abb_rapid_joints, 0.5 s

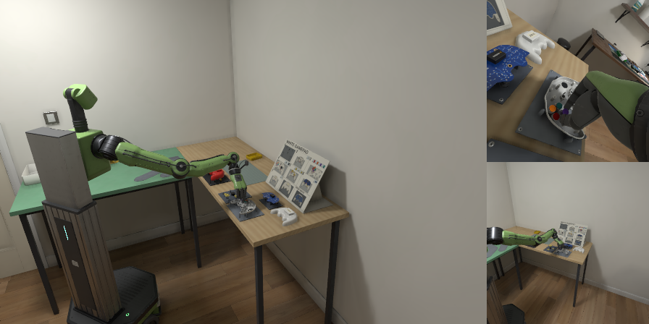R joints 41 53 40 -99 93, 378 -711 44, 0 1 -100, -71 -70 0, 4, tips 15 32 124, 16 58 125, 6 44 71, -10 40 63. Torso joints 657. Base. Camera -984 -1420 892, 82 42 -38, 44 -90 -4
MoveAbsJ [41.3,52.8,40.2,-98.7,93.4], vmax, fine, tool0;
g_MoveTo 3.6;
Set_thumb [15.3,32.5,124.2];
Set_index [15.8,58.1,125.1];
Set_middle [6.2,44.0,71.1];
Set_ring [-10.0,40.3,62.9];
Set_torso [657.4];
Set_base [0.0,0.0,0.0];

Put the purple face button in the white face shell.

g_MoveTo 8.5;
Set_thumb [15.2,29.1,124.4];
Set_index [15.7,61.6,125.5];
Set_middle [6.2,43.8,70.8];
Set_ring [-10.0,40.3,62.8];
